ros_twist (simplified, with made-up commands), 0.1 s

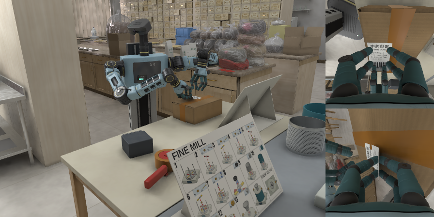R 375 192 934, -27 65 -71, 28 -65 -70, 0, tips 19 -7 129, 19 3 129, -19 2 129, -19 -7 130. L 341 276 968, 10 -24 -97, 92 38 0, 29, tips 19 23 131, 19 -23 131, -19 -23 131, -19 23 131. Base. Camera 1829 -423 1396, -90 28 -33, 30 95 -3

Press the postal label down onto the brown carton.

right_twist: {linear: {x: 0.000, y: 0.000, z: 0.000}, angular: {x: 0.00, y: 0.00, z: 0.00}}
right_gripper: {position: 0.000}
right_thumb: {thumb_x: 0.000, thumb_y: 0.000, thumb_z: 0.000}
right_index: {index_x: 0.000, index_y: 0.000, index_z: 0.000}
right_middle: {middle_x: 0.000, middle_y: 0.000, middle_z: 0.000}
right_ring: {ring_x: 0.000, ring_y: 0.000, ring_z: 0.000}
left_twist: {linear: {x: 0.038, y: -0.086, z: -0.068}, angular: {x: 0.00, y: 0.00, z: 0.00}}
left_gripper: {position: 0.030}
left_thumb: {thumb_x: 0.000, thumb_y: 0.000, thumb_z: 0.000}
left_index: {index_x: 0.000, index_y: 0.000, index_z: 0.000}
left_middle: {middle_x: 0.000, middle_y: 0.000, middle_z: 0.000}
left_ring: {ring_x: 0.000, ring_y: 0.000, ring_z: 0.000}
cmd_vel: {linear: {x: 0.000, y: 0.000}, angular: {z: 0.00}}
